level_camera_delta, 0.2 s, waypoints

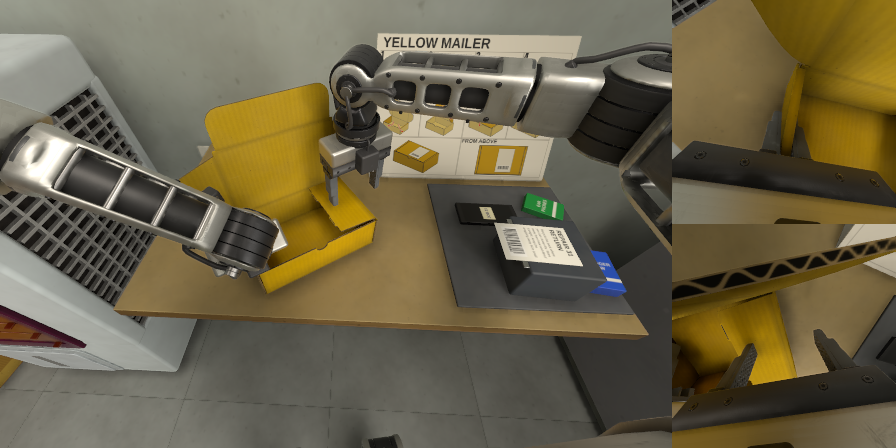R 35 359 389, 3 100 5, 88 -5 48, 80. L -163 426 292, -28 82 49, 86 0 51, 9. Base. Head -6 50. Camera 448, 0 76 64, 100 0 0

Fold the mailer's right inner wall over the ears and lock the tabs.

R493519503516496502505 L498512500503500502491 B500500500 E500500
